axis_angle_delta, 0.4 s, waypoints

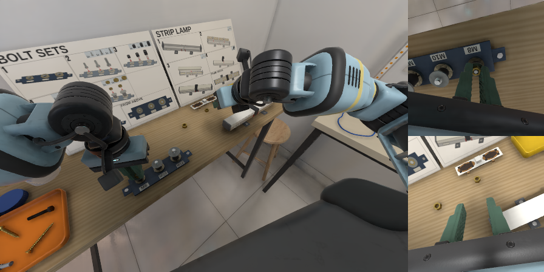R 566 -213 917, 71 6 -70, 8 -100 -1, 33. L 446 86 840, -1 0 -100, 14 99 0, 12. Base. Head -20 48. Camera 226 -27 1179, 63 -23 -74, -34 -94 0

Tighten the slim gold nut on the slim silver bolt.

left position: 0.0 0.0 0.0; gripper: 2.5
base: 0.0 0.0 0.0
